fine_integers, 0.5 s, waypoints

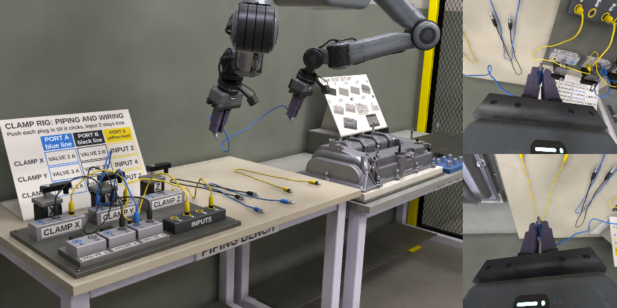R 207 -206 254, 35 4 -94, -11 99 0, 12. L 208 206 253, 35 -4 -93, 11 99 0, 12. Base. Camera -797 1415 537, 60 -77 -22, -78 -62 2
20736,-20633,25367,-1500,27761,286,1190,20808,20631,25332,1499,27749,-284,1245,0,0,0

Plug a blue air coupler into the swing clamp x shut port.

20735,-20636,25374,-1498,27759,284,17,20794,20632,25324,1498,27746,-286,44,-233,1884,-38
